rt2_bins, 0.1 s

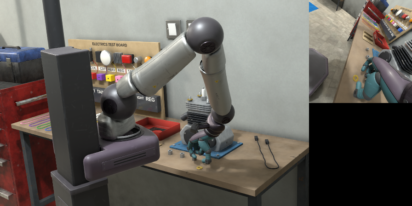R 361 1 824, 0 0 -100, -3 100 0, 20, tips 17 22 107, 17 72 108, 6 43 74, -10 40 66, -22 39 59. Base. Camera -523 -1169 1451, 50 82 -26, 84 -54 -7

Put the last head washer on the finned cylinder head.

0 128 128 124 128 128 128 202 128 128 128 128 128 128 128 128 128 128 128 128 128 128 128 128 128 128
